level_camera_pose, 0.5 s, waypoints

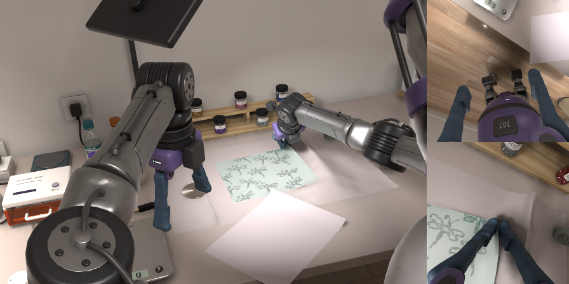R 154 739 1287, -4 82 57, 96 -14 26, 1. L -91 471 647, 0 100 0, 55 0 84, 100. Camera 1519, -4 49 87, 100 9 0
R539685572496582557596486526001 L477618412500600500555500584100

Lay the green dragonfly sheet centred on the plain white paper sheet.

R538671573491582556596493526000
